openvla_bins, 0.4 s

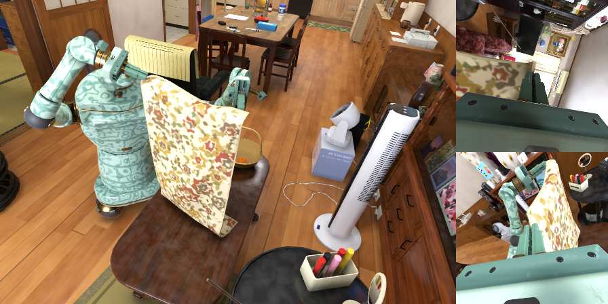R -294 -267 955, 91 33 24, -17 84 -51, 3. L 42 -141 886, -2 65 -76, 11 -75 -65, 4. Camera 1598, 9 -78 -62

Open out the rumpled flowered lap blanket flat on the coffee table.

104 193 127 113 111 175 0 103 194 127 146 144 111 0
